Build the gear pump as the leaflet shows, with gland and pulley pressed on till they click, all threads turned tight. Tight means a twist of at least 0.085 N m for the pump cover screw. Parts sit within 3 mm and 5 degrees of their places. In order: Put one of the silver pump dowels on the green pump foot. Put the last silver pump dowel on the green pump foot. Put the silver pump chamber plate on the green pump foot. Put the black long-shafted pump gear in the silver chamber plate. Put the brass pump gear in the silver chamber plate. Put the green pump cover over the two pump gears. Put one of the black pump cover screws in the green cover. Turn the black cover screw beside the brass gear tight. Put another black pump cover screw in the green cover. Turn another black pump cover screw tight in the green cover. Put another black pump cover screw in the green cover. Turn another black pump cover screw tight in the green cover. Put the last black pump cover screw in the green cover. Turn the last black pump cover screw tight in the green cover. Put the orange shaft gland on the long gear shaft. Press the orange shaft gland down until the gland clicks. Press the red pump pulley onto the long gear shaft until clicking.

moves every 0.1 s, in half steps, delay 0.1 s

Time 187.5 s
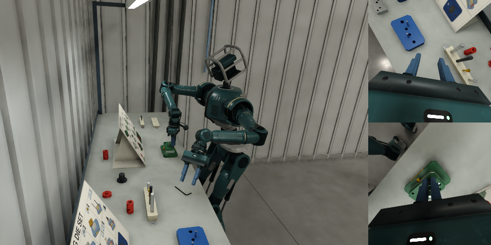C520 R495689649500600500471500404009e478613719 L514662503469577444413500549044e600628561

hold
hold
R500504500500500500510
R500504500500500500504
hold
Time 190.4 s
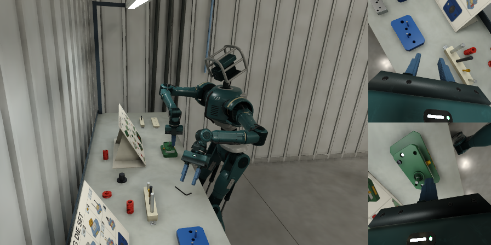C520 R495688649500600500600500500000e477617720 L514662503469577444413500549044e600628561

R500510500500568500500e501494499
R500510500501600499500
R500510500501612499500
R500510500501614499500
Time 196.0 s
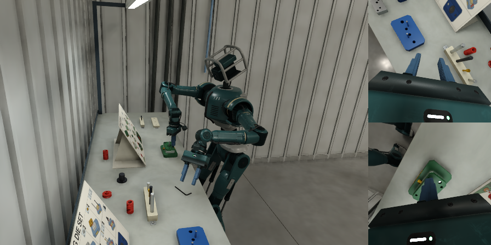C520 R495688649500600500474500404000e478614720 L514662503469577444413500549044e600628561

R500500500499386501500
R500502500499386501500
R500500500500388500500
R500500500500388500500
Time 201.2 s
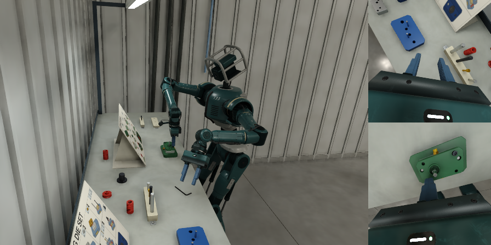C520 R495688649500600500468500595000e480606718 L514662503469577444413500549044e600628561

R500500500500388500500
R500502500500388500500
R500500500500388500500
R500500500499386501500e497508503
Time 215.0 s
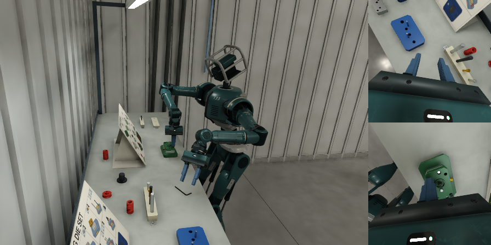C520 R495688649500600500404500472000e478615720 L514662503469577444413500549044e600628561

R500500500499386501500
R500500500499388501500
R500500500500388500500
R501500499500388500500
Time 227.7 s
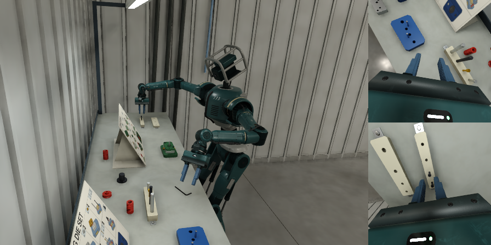C520 R426684787500600500408500460023e499621803 L514662503469577444413500549044e600628561

R500500497500384500500
R500500500500392500500
R499500501500430500500
R500500500
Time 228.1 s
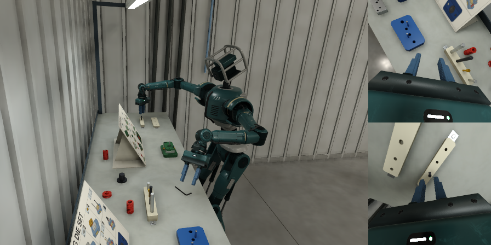C520 R426684787500600500453500411023e500621803 L514662503469577444413500549044e600628561

hold
hold
hold
R500510500
R500522500
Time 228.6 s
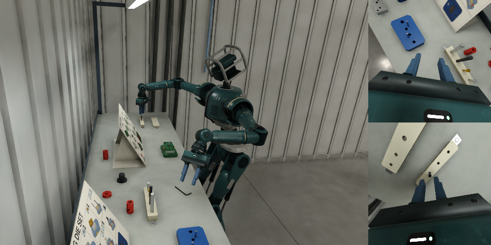C520 R426684787500600500458500409023e499621803 L514662503469577444413500549044e600628561

R500536500
R499542499
R501536499
R501522499
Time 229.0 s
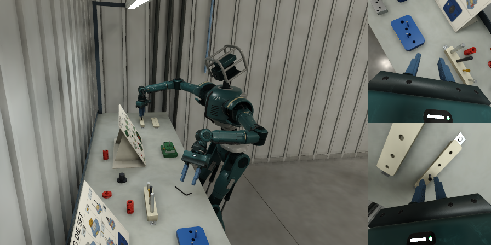C520 R426691787500600500457500409023e499623802 L514662503469577444413500549044e600628561

R500510500
hold
hold
R500500500500500500478
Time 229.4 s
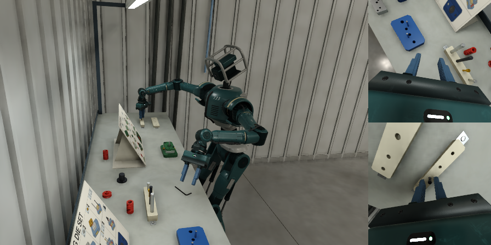C520 R426693787500600500457500409023e498623802 L514662503469577444413500549044e600628561

hold
hold
hold
hold
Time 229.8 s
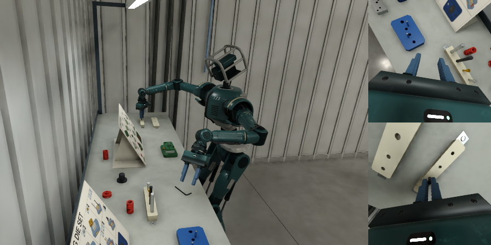C520 R426693786500600500457500409009e498623802 L514662503469577444413500549044e600628561

hold
R500492500
R500482500
R500466500
R501456496500496500500
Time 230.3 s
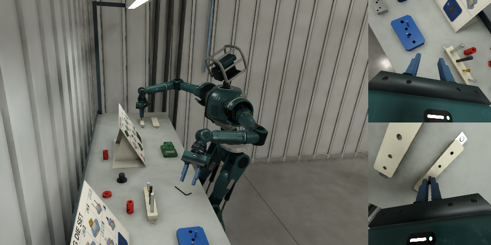C520 R426690787500600500457500410009e499623803 L514662503469577444413500549044e600628561

R514450472500486500500e510482507
R530450446500474500500
R543458423500466500500
R549470410501460499500
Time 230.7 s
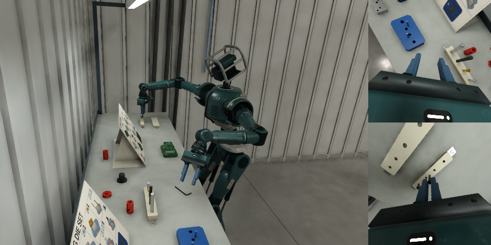C520 R432680777499600500473500404009e502620805 L514662503469577444413500549044e600628561

R552478404500460497500
R553482399499460499500
R553484399499460499500
R554486401499460499500e484488485
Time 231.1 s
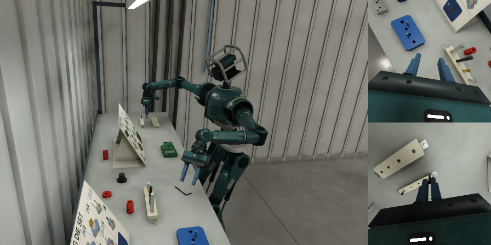C520 R441676759500600500498500400009e502619805 L514662503469577444413500549044e600628561

R556488399499460499500e476482476
R554488401499460499500
R554490401500460500500
R554490401499460499500
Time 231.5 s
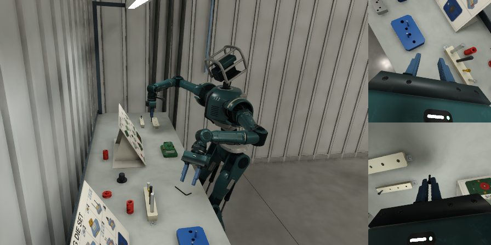C520 R454673736500600500531500405009e495616798 L514662503469577444413500549044e600628561

R554494401499460499500
R551494401499462499500
R554496401500462500500e457478437
R554496401500460500500e456478426
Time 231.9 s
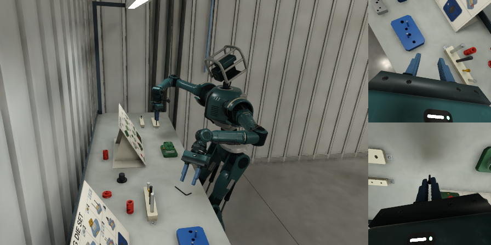C520 R465672715500600500556500417009e486612786 L514662503469577444413500549044e600628561

R553496402499460499500e459484420
R554500401499460499500e461488414
R553500402499460499500e467488408
R553502399500460500500e471488401
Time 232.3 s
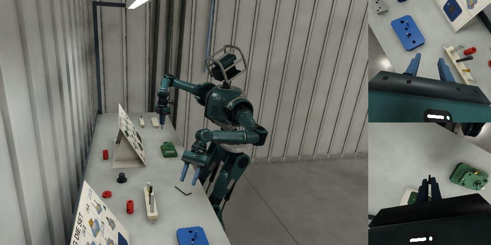C520 R476672694500600500578500437009e478609768 L514662503469577444413500549044e600628561

R551504401499460501500
R551506401497460500500
R549512410499464499500
R542520420500468500500
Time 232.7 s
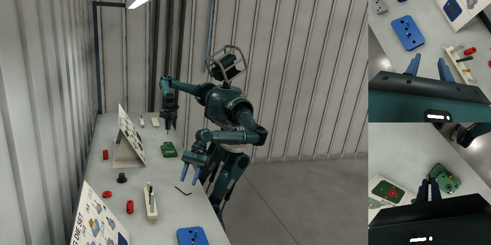C520 R487673673500600500592500461009e475609747 L514662503469577444413500549044e600628561

R528524445499474501500
R515524471497484500500
R505514491499492499500
R501506499500498500500
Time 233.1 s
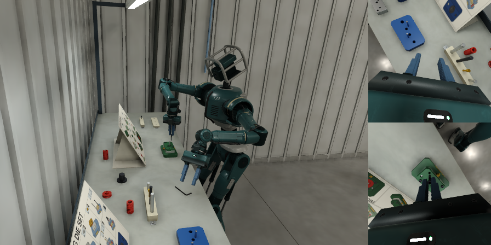C520 R491677666500600500597500474009e474611738 L514662503469577444413500549044e600628561

hold
hold
hold
R499502501500494500500
R499504501500486500500
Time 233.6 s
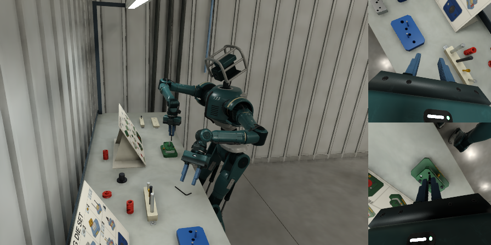C520 R491678666500600500597500474009e474612738 L514662503469577444413500549044e600628561

R500506503500478500500e500498503
R500508503500474500500
R499508501500472500500
R499510501500474500500
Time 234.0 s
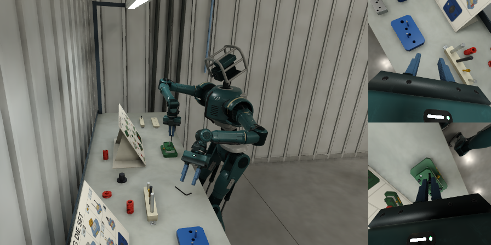C520 R491679666500600500600500490009e474612738 L514662503469577444413500549044e600628561

R499512501500484500500
R500516503
R500522500
R500528500
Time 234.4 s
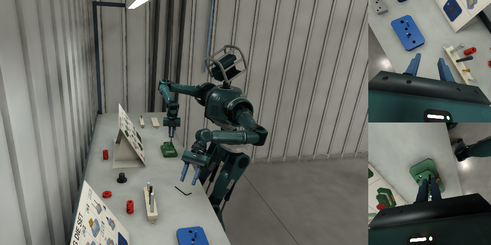C520 R491682666500600500600500500009e474614738 L514662503469577444413500549044e600628561

R501532499
R500530500
R500524500
R500516500
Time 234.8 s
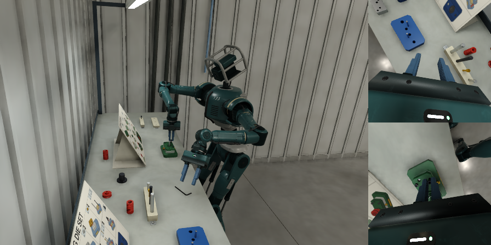C520 R491688666500600500600500500009e474617738 L514662503469577444413500549044e600628561

R500508500
R500504500
hold
hold
R500502500500544500500
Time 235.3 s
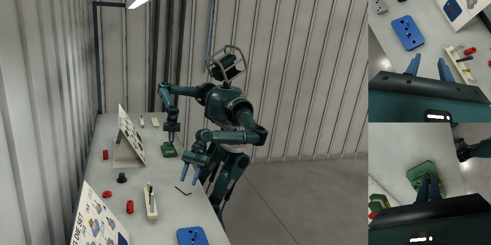C520 R491690666500600500600500500009e474618737 L514662503469577444413500549044e600628561

R500502500500590500500e500496500
R500502500500612500500
R500502500501614499500
R499502501500614497500e501494499
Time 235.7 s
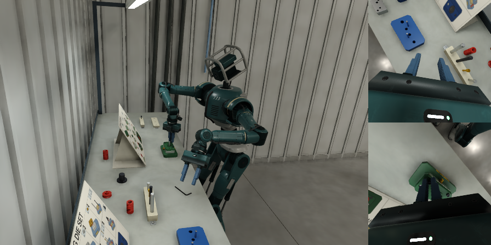C520 R491690666500600500582500443009e474617737 L514662503469577444413500549044e600628561

R497502500499614499500
R497502500500612500500
R497502500501612499500
R497502503501614499500
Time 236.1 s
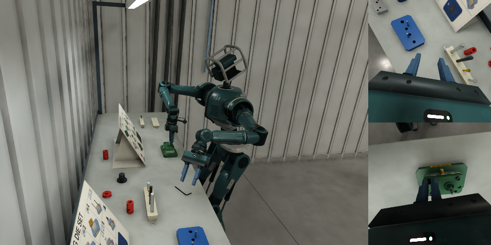C520 R491690666500600500514500401009e474616737 L514662503469577444413500549044e600628561

R497502503501614499500e501492499
R497502503503614500500
R497502503503614500500
R497502503503614500500
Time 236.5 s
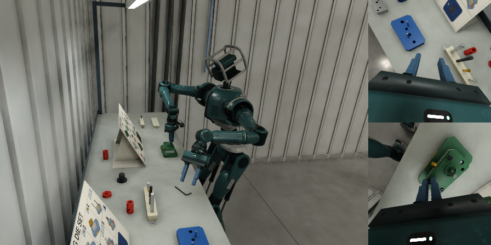C520 R491690666500600500437500422009e474615737 L514662503469577444413500549044e600628561

R499502504501614499500
R499502504501614499500
R499502504503612500500e501488499
R499502504503612500500
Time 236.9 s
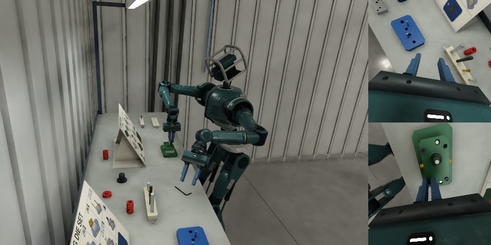C520 R491690666500600499400500492009e474615737 L514662503469577444413500549044e600628561

R499502504503612500500
R500502506501614499500
R500502506503614497500
R502502504503614497500e501494496
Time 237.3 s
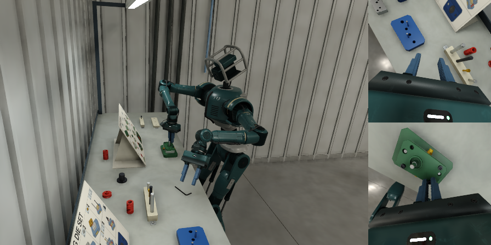C520 R491690666500600499426500567009e474614737 L514662503469577444413500549044e600628561

R502500504503614497500
R502500504501612499500
R502500504501612499500e503490497
R502500504501612499500
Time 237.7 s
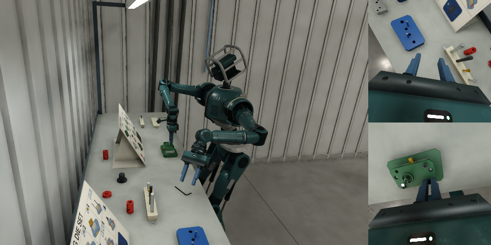C520 R491690666500600499498501600009e475612736 L514662503469577444413500549044e600628561

R502500504503614497500
R501500501503614497500
R501500501501598499510
R501500501500522500505
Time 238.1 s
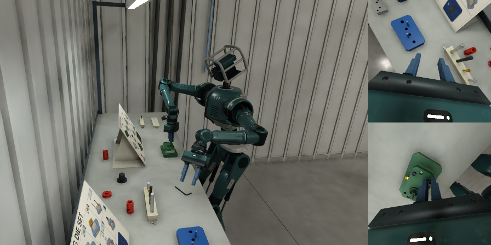C520 R491690666500600500571500570010e475611736 L514662503469577444413500549044e600628561

R500500500500440500500e500498500
R500500500500396500500
R500500500500386500500
R500500500499386501500
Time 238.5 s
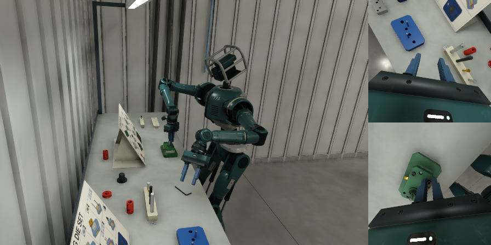C520 R491690666500600500538500593014e475611736 L514662503469577444413500549044e600628561

R500500500499388501500
R500500500499388501500
R500500500500388500500
R500500500499386501500e500502500
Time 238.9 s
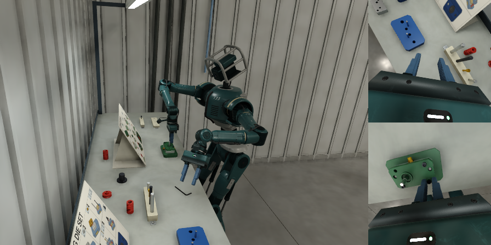C520 R491690666500600500459500591014e474614736 L514662503469577444413500549044e600628561

R500500500499386501500
R500500500499386501500
R500500500500388500500
R500500500500388500500
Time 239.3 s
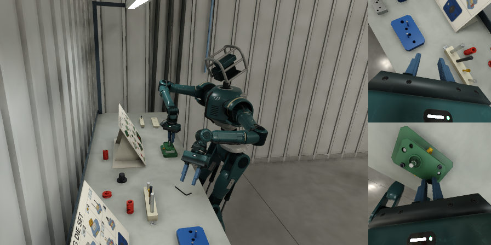C520 R491690666500600500405500532014e474615737 L514662503469577444413500549044e600628561

R500500500499386501500
R500500500499386501500e500500500
R500500500499388501500
R500500500499388501500
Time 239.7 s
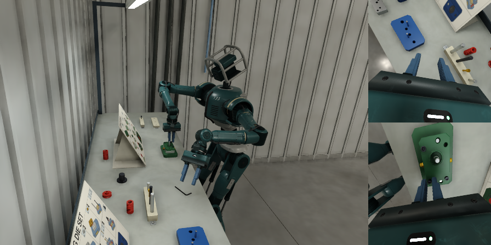C520 R491690666500600500412500453014e474615737 L514662503469577444413500549044e600628561

R500500500500388500500
R500500500500386500500
R500500500499388501500e501500496
R500500500499386501500
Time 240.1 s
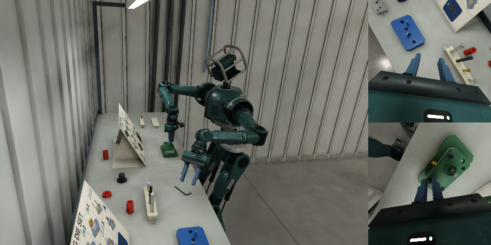C520 R491690666500600500474500403014e474616737 L514662503469577444413500549044e600628561

R500500500499386501500
R500502500500388500500
R500500500500388500500
R500500500499388501500
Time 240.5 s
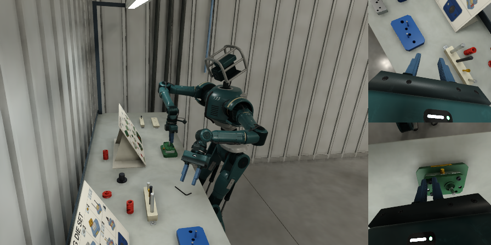C520 R491690666500600500552500415014e474618737 L514662503469577444413500549044e600628561

R500500500499386501500e500500500
R500500500500386503500
R499500499500394503500
R500500500500432500500
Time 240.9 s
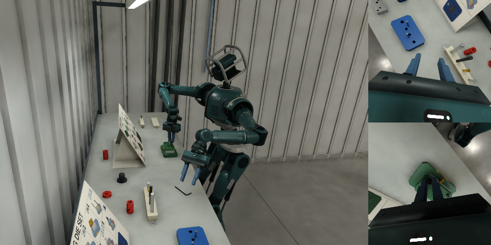C520 R491690666500600500598500479014e474618737 L514662503469577444413500549044e600628561

hold
hold
hold
R500500500500546500486
